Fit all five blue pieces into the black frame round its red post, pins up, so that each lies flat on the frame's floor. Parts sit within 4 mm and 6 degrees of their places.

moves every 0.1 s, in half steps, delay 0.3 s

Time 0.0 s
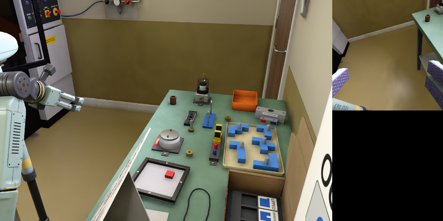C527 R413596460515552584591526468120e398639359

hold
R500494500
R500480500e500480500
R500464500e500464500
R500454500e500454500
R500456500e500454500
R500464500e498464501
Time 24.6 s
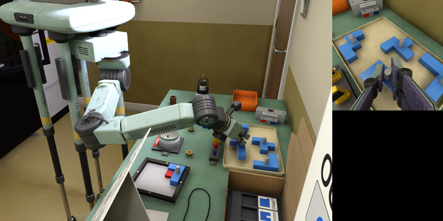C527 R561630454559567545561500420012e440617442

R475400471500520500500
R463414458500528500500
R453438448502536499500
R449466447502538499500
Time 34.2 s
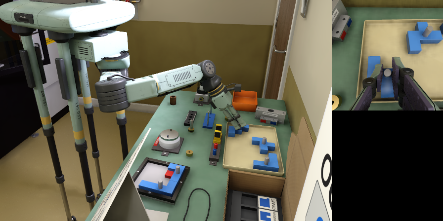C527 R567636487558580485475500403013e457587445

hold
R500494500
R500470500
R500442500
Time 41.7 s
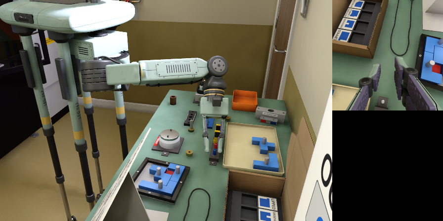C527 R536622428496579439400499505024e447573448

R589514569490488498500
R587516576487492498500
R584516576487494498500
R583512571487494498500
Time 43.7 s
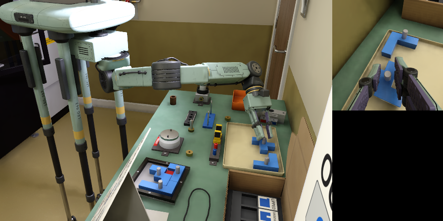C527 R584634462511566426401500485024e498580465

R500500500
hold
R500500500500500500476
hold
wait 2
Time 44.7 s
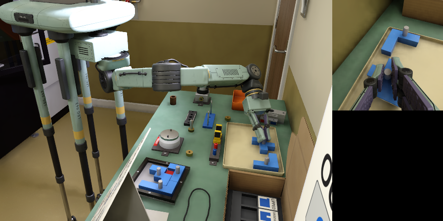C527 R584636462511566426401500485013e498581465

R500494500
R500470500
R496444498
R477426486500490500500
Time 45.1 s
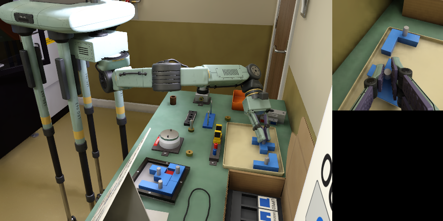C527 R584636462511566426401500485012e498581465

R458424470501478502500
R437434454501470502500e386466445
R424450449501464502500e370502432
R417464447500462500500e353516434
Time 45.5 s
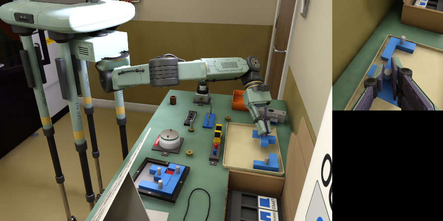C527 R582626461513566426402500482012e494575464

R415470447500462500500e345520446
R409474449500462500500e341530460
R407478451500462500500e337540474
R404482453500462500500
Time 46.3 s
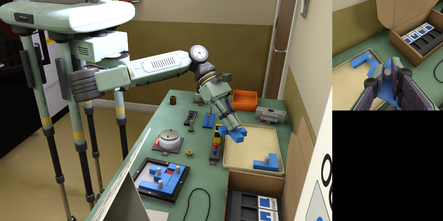C527 R548610441548567443424500435012e434580446

R398502461502462499500
R398506461502462499500
R401510461500462500500
R404516462500462500500
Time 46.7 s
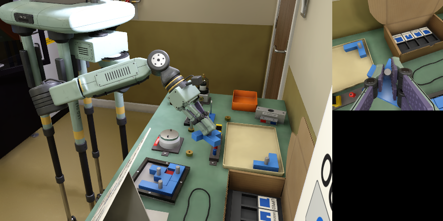C527 R527608432562566459445500417012e402594452

R404522462501460502500
R406530462501460502500
R412538465501462502500
R420554469501466502500
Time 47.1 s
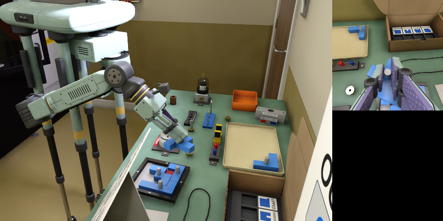C527 R505609424572566477470500405012e385611462

R437566475501474502500
R467566486500484503500
R489556494
R500532500
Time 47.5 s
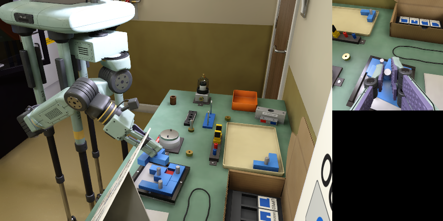C527 R486617416576565497496500400012e381624468

R501512502501500502500
hold
hold
R500500500
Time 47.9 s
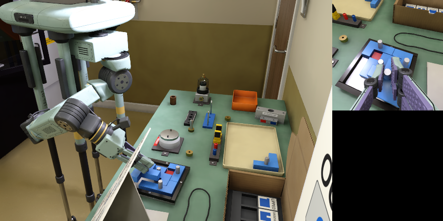C527 R482628415575566502503499400012e381631470

R500504500
R498506501
R498510501
R500510500
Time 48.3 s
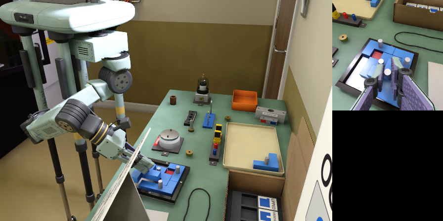C527 R482628415575566502503500400012e381631470

R500510500
R500510500
R500510500
R500510500
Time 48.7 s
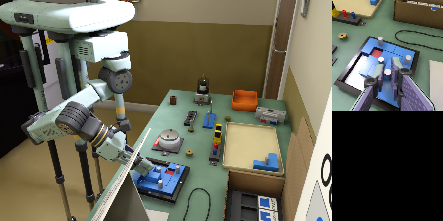C527 R482630415575566502503500400012e381632471

R500510500
R500510500
R500510500
R500510500
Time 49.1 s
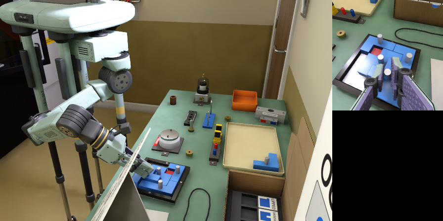C527 R482633415575566502503500400012e381633471

R500506500
hold
hold
R500500500500500500512
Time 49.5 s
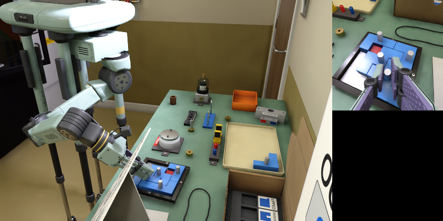C527 R482635415575566502503500400012e381635472

hold
hold
hold
hold
hold
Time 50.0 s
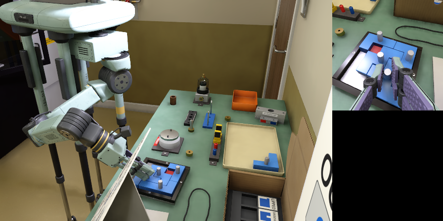C527 R482635415575566502503500400016e381635472

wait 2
R503472500500498500500
R513444502501496502500
R542434512501492504500
R574444521500486506500
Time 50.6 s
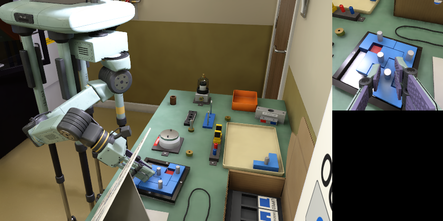C527 R482634415575566503503500400024e381635472

R594462527499480508500
R606474530498476510500
R606486530498474510500
R607494532496472511500
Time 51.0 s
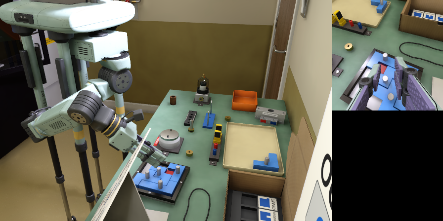C527 R493622418572569509511501401024e385625464

R608502531495470512500
R610506529494468511500
R609510522495470510500
R608514515497474508500
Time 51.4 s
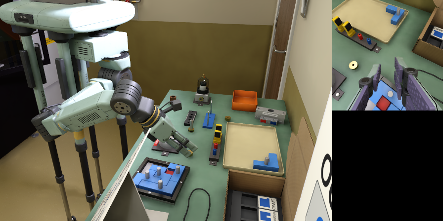C527 R515619424563575521531501405024e403615451

R610516511495478507500
R611516510494480505500
R613516508494482505500
R609518507495484504500
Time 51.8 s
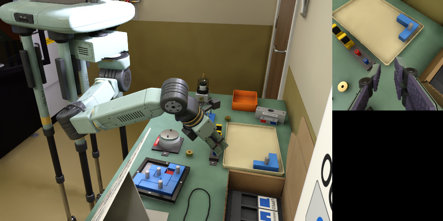C527 R538622429551580531550501414024e427608443

R606518506495484504500
R597518506494486502500
R582514506494488502500
R558512506494490502500
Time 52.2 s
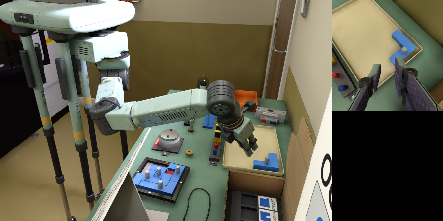C527 R561625431543583535562501422024e453603442

R530508501
R509502498
hold
R500500500
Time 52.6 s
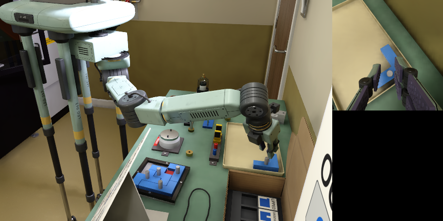C527 R577628432538585537569501428024e474600447

R500502500
R500514500
R500526497
R502532499
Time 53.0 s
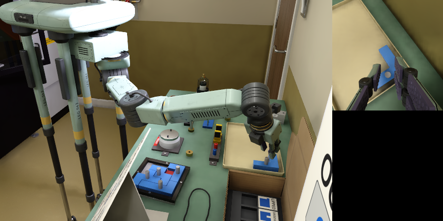C527 R577628432538585536569500427024e475600447

R500530500
R500524500
R499516498
R499510498
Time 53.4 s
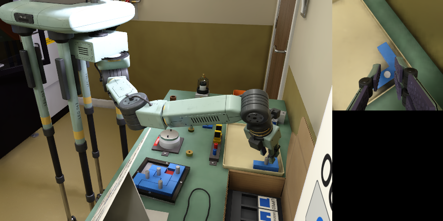C527 R577633432538585536569500427024e474602447

hold
R500500500
hold
R500498500500500500476
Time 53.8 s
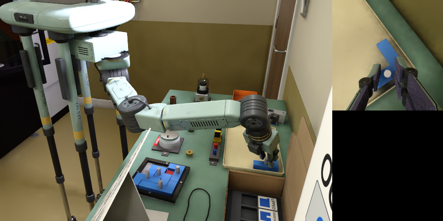C527 R577636432538585536569500427024e474604447

hold
R500500500
hold
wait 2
R500496500
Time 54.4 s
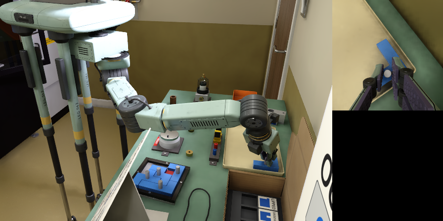C527 R577636432538585536569500427013e474604447

R500472500
R500442500
R497412500500504500500
R490400501500508500500
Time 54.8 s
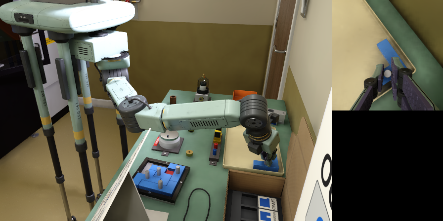C527 R577636432538585536569500427012e474604447

R480398499500518500500
R469406495500530500500
R462422493502536499500
R459444493502536499500
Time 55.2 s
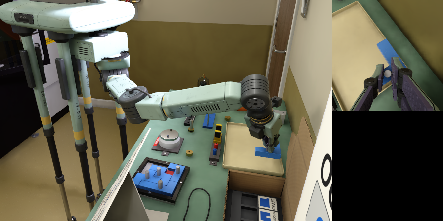C527 R576620432539585535566500425012e475596448

R458462488502538499500
R459470486500538500500
R457476484500538500500
R457484484501538502500
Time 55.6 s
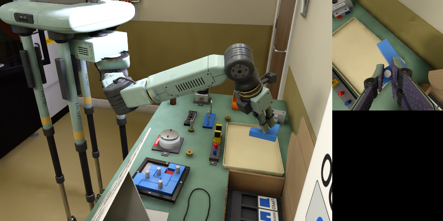C527 R569603430547585524547500412012e463588446

R457490481503538500500
R456492477502538499500
R458494473500538500500
R457498468500538500500
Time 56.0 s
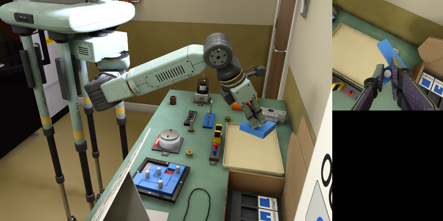C527 R560598427552585510520500402012e450584444

R456502464500538500500
R454504455500538500500
R454506453501538502500
R456508449500538500500
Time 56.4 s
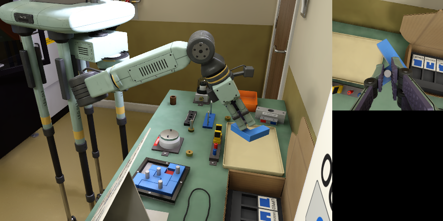C527 R551597422553585496492500400012e438581445

R454510447500538500500
R454514447498538501500
R455514451498538501500
R458516457500538500500
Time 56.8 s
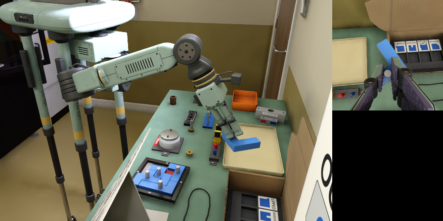C527 R542599412550585481464500407012e430579447

R461516465500538500500
R462516472500538500500
R463516482500540500500
R461514489500540500500e487492506
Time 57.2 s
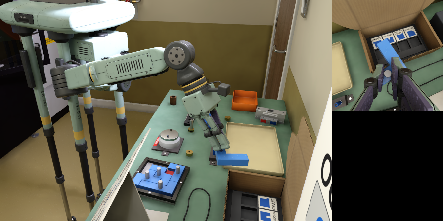C527 R532602402542585468440500420012e424576448

R465516496501538502500e493510498
R467514502501538502500e495512497
R468514509498538501500e496500501
R469512513498538501500
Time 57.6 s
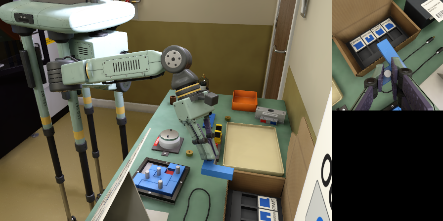C527 R524605397532585457420500440012e421574450

R470512518500538500500e502504499
R470512520501538502500e503512495
R470512526501538502500
R471510528501540502500
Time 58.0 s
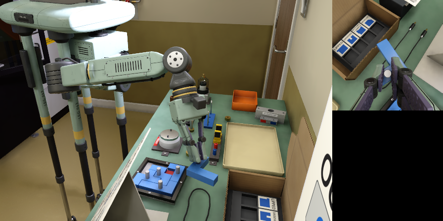C527 R517608398519585450406500465012e420574450

R471512530500540500500
R472512532500538500500
R471512533501538502500
R472510535501538502500
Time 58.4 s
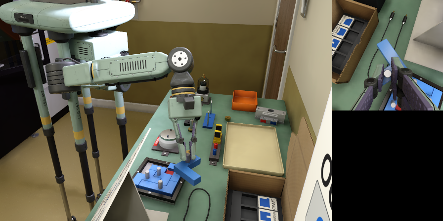C527 R511611403504585447400500492012e421574450

R472512535500538500500
R472512538500538500500
R473512539501538502500
R473512539501538502500e511480506
